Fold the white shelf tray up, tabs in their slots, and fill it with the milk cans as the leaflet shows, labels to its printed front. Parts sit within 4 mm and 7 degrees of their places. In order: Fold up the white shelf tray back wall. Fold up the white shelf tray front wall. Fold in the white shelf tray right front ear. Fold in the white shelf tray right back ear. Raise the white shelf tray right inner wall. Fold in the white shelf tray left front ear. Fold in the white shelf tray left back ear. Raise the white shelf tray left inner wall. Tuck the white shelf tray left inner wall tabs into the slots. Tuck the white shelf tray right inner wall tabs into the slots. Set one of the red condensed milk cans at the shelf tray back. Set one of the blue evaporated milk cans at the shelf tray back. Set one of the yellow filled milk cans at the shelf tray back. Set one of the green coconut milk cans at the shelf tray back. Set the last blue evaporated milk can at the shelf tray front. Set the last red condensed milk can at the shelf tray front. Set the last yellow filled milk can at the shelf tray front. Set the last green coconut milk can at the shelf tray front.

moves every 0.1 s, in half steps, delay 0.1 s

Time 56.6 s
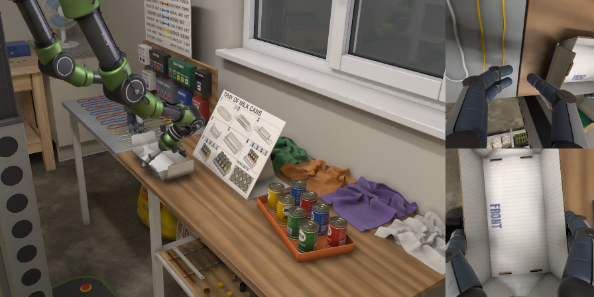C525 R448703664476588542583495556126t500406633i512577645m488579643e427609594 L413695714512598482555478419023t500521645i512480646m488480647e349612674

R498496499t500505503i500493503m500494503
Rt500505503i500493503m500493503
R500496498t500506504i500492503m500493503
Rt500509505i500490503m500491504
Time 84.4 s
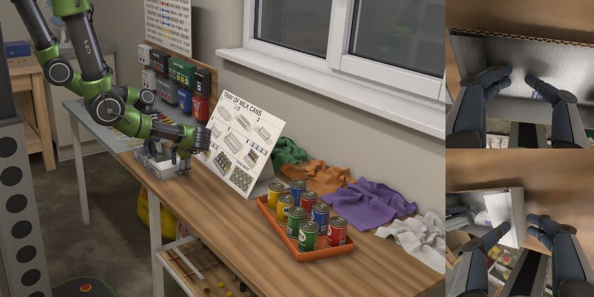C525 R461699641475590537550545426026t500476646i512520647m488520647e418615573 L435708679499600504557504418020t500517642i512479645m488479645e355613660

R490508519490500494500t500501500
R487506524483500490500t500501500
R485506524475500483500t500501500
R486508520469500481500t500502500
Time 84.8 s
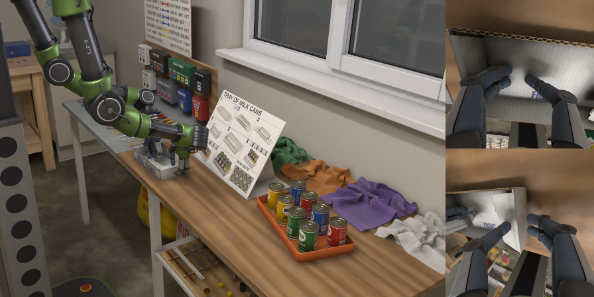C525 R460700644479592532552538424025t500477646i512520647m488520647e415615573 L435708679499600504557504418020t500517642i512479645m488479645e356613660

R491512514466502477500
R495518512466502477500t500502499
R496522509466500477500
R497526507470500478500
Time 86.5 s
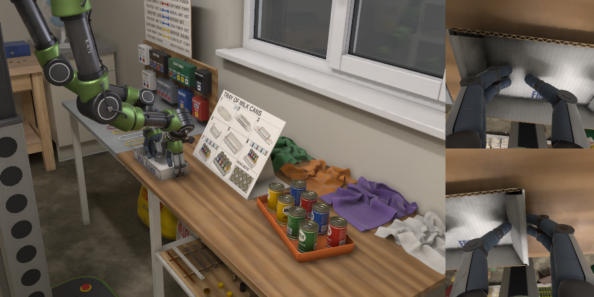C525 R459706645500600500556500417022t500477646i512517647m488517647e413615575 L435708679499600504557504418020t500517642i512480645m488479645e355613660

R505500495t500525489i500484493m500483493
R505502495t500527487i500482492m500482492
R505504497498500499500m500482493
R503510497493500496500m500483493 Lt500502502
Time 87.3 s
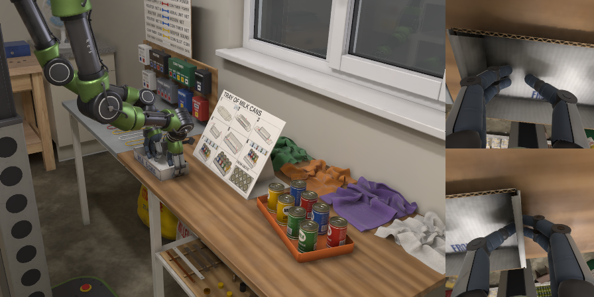C525 R459707644506600492556490417003t500489642i512509644m488509644e413615577 L435708679499600504557504418020t500517642i512480645m488479645e356613661

R500516502
R502516501493500496500t500515494i500485494
hold
Rt500517492i500486494m500485494
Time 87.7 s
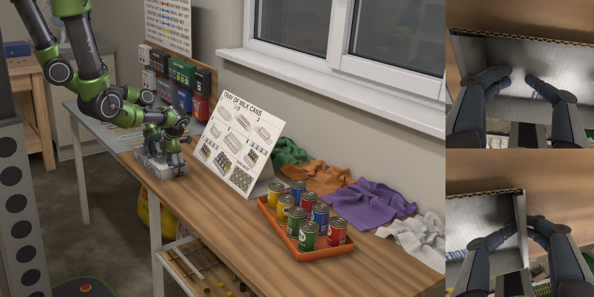C525 R459707645511598484555481419003t500490641i512510644m488510644e413615578 L435708679499600504557504418020t500517642i512480645m488479645e356613661

hold
R502514500500500502500t500513495i500489496m500489496
R504506499508500506500t500504499i500496499m500496499
R503498497517500512500t500499500i500501500m500500499
R503494497525500517500t500498500i500502500m500501500
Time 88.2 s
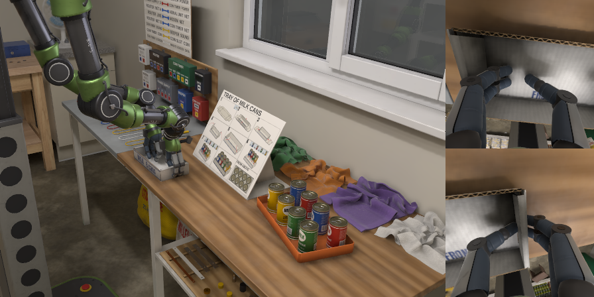C525 R459707645510599486555483418004t500490642i512511645m488511645e413615577 L435708679499600504557504418020t500517642i512480645m488479645e356613661

R503490497527500518500t500497500i500503500m500503500
R504482499520500514500t500496500i500504500m500504500
R502474501t500492502i500507501m500508501
R500462500t500490503i500508502m500508502
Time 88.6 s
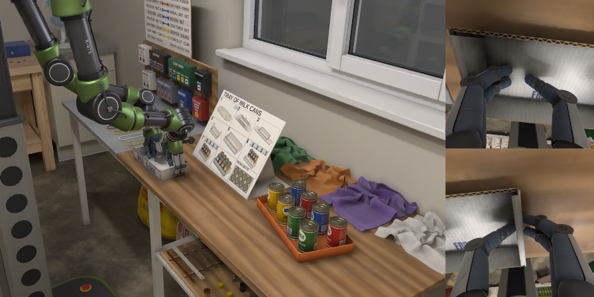C525 R459705644501600499556499417012t500485642i512514645m488514645e412616574 L435708679499600504557504418020t500517642i512480645m488479645e355613660

R502450500t500493503m500507502
R504446493i500504501
R509450488t500499501i500503500
R516470480i500502500
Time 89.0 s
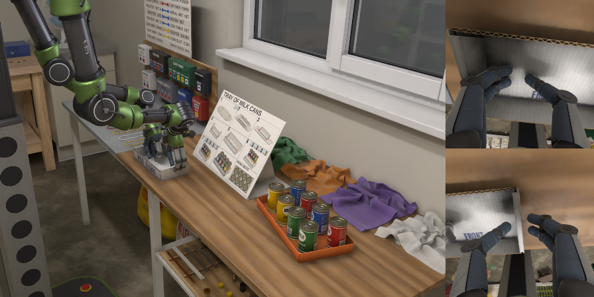C525 R460697644501600500556500417027t500477645i512521646m488522647e410616572 L435708679499600504557504418020t500517642i512480645m488479645e355613661

R519490475m500501500
R516510480
R510522489
R505528497
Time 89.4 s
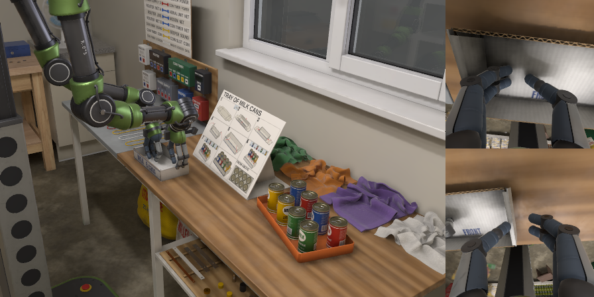C525 R462695640500600500556500417029t500476645i512523646m488522647e410616571 L435708679499600504557504418020t500517642i512480645m488479645e355613661

R504528501t500499500
R502526500
hold
hold
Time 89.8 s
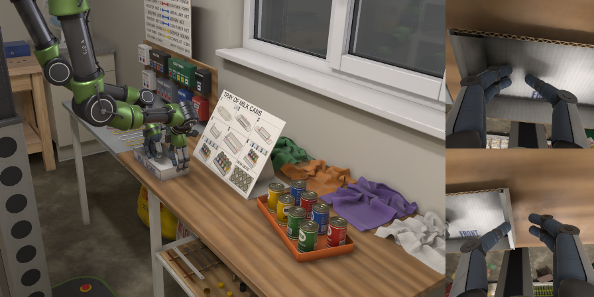C525 R462697640500600502556501417028t500477644i512523646m488523647e410616572 L435708679499600504557504418020t500517642i512480645m488479645e356612661

Rt500498502 Lt500503502m500501501
hold
Rt500497503
R503504497t500486503i500510501m500510500 L486518495t500504502i500499501m500499501
R503474497t500478502i500515500m500515500 L486490495t500511504i500492502m500493502
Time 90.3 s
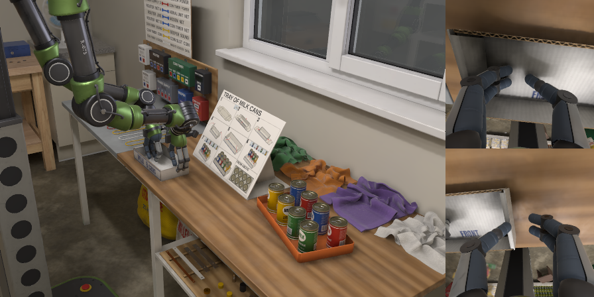C525 R462697640499600502556502417028t500477644i512523646m488523647e410616571 L435708679499600504557504418020t500517642i512480645m488480645e356613661

R502438489496514499500t500476501 L486450495t500519504i500485502m500485502
R500400475498536499500t500486500 L491404496t500521503i500483501m500484501
R497384451498562499500t500500499i500503500 L481372507500494500500i500488500
R496388429500584498500t500506499 L453368517500484500500m500494500
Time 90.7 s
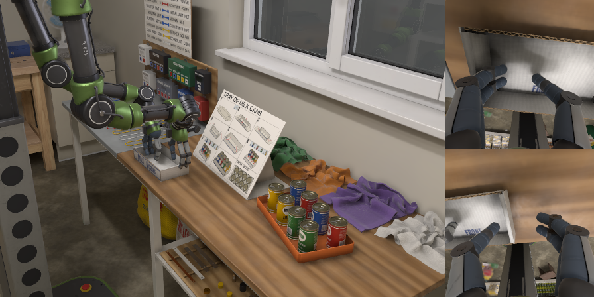C525 R464687638500600500546500411065t500455646i512537646m488537647e404617566 L434699679498600503557504418051t500535646i512467647m488466646e349615657

R498400422500594500500 L424382536500468498500
R501414426500594500500 L399402553500456498500
R502428438500584500500 L386418564498446499500
R503442450500570500500 L377426570498440499500
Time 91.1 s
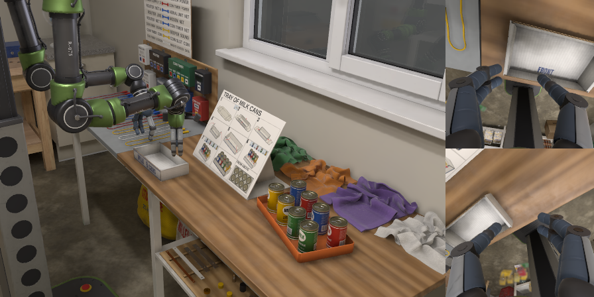C525 R463670626500600500497500400059t500461645i512537647m488537647e391615557 L422680685499600502571503429059t500539645i512463646m488463646e334616651

R502460465500548500500 L380432567498438499500
R499478480500528500500 L387436560500440498500
L401446550500446498500
L419456542500456500500
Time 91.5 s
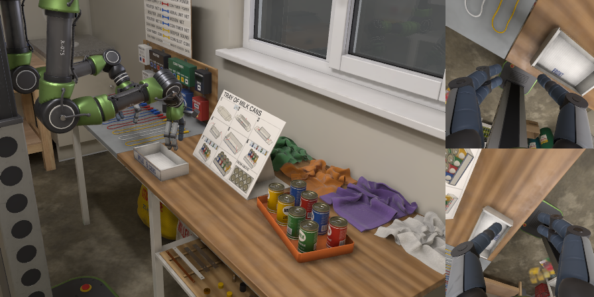C525 R464663620500600500470500405059t500461645i512537647m488537647e387614555 L403668697500600500590500457059t500539645i512463646m488463646e325616642

L443470530500468500500
L467484516
hold
hold
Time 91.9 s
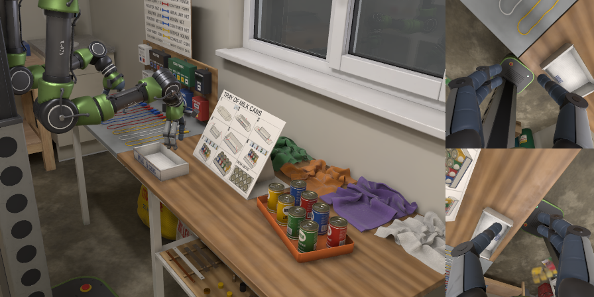C525 R464663620500600500469500405059t500461645i512537647m488537647e387614555 L394664701501600500596499473059t500539645i512463646m488463646e323615639

hold
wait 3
R497500497
R497500495
hold
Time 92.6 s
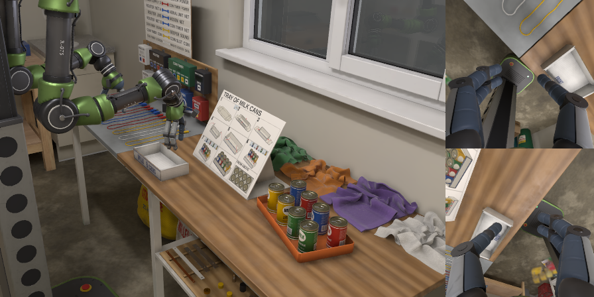C525 R464664620500600500469500405059t500461645i512537647m488537647e387614555 L394664701500600500596500474059t500539645i512463646m488463646e323615639

hold
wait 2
R500498498 L500498498
Re500508500 Le502508501
Re500516500 Le503516503
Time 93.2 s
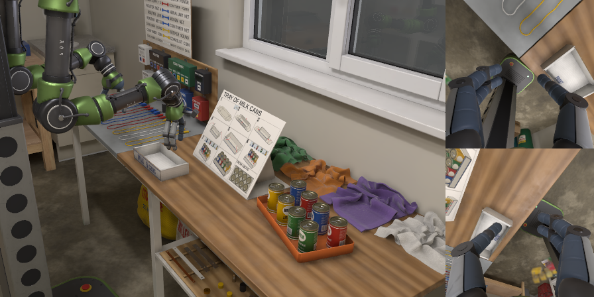C525 R464663619500600500469500405059t500461645i512537647m488537647e387614555 L394664701500600500596500474059t500539645i512463646m488463646e323616639

R498498499e502524500 L498498500e503524503
Re502530501 Le503530505
Re505536503 Le505536505
Re505542503 Le506542507
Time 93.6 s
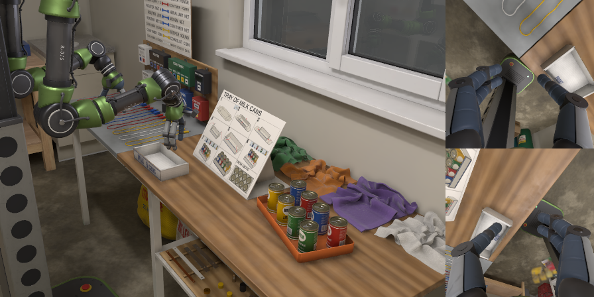C525 R463663619500600500469500405059t500461645i512537647m488537647e387619555 L394663702500600500596500474059t500539645i512463646m488463646e324620639

Re507548504 Le506548509
Re510552506 Le509552510
Re512556507 Le509554512
Re514556509 Le511556514
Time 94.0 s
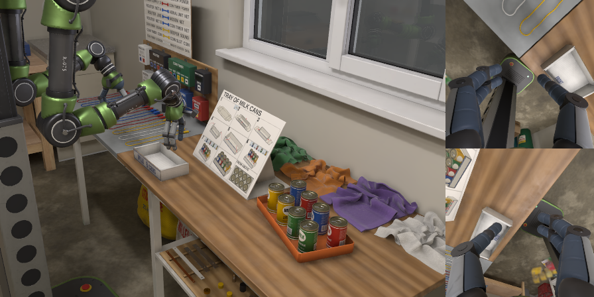C525 R463663619500600500469500405059t500461645i512537647m488537647e388627556 L394663702500600500596500474059t500539645i512463646m488463646e325628641

Re514558509 Le512556516
Re517558510 Le512556516
Re517558512 Le514556517
Re520558514 Le515556519
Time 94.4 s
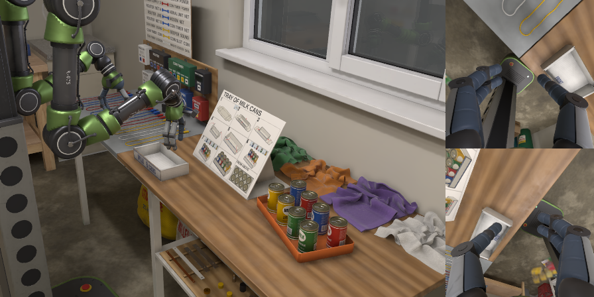C525 R463663619500600500469500405059t500461645i512537647m488537647e391637557 L394663702500600500596500474059t500539645i512463646m488463646e326638643

Re522556513 Le515556521
Re520552514 Le515550519
Re519546512 Le514544517
R500500498e517538510 Le512536516
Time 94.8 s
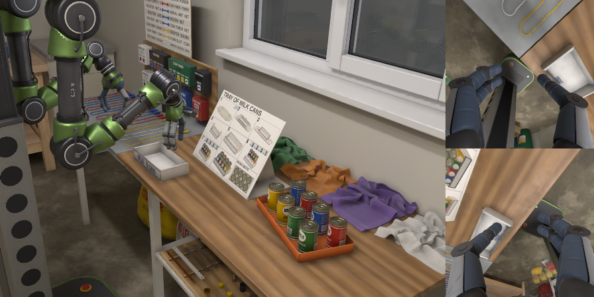C525 R464663620500600500469500405059t500461645i512537647m488537647e394646559 L394663702500600500596500474059t500539645i512463646m488463646e329646646

Re512530509 Le509530512
L498502499
Re507514504 Le506514507
hold
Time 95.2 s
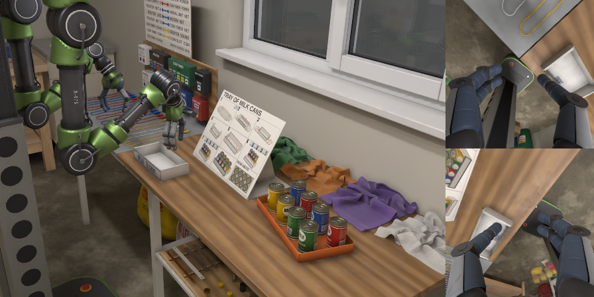C525 R464663619500600500469500405059t500461645i512537647m488537647e396650561 L394663702500600500596500474059t500539645i512463646m488463646e330650647

L500500498
hold
hold
hold
B500499500
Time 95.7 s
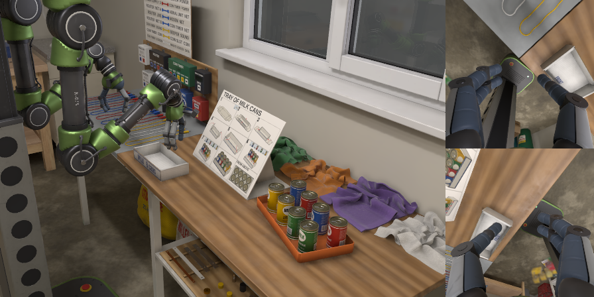C525 R464663619500600500469500405059t500461645i512537647m488537647e396650561 L394664701500600500596500474059t500539645i512463646m488463646e330651648

B500494498
B500486495
B500478491
B501470488
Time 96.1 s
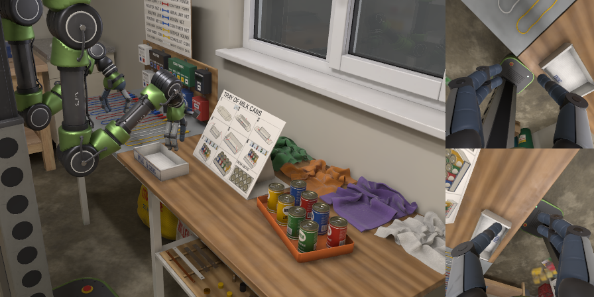C525 R467663615500600500468500405059t500461645i512537647m488537647e399650556 L398664698501600500596499472059t500539645i512463646m488463646e334651644

B501463486
B500456484
B500450481
B500445479
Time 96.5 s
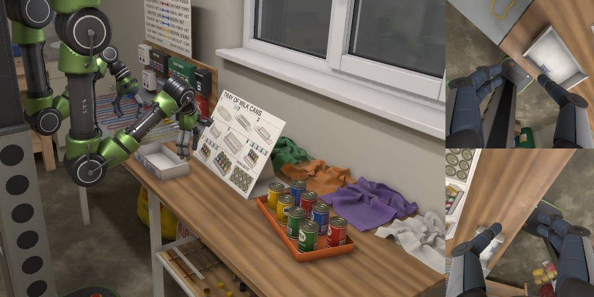C525 R480663594500600500463500407059t500461645i512537647m488537647e409650540 L416664680500600500595500468059t500539645i512463646m488463646e349651630

B500441477
B500437476
B500434474
B500432474
